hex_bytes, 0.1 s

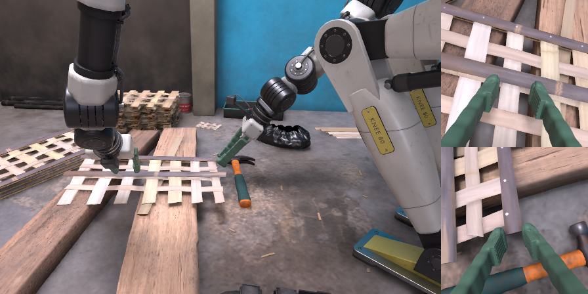R 11 459 900, -59 81 6, 8 -2 100, 21. L -250 426 789, -1 73 69, 100 -2 4, 40. Camera 535, 0 42 91, 100 0 0

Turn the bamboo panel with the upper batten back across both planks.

800801800800800800FFC801800801800800800ADD
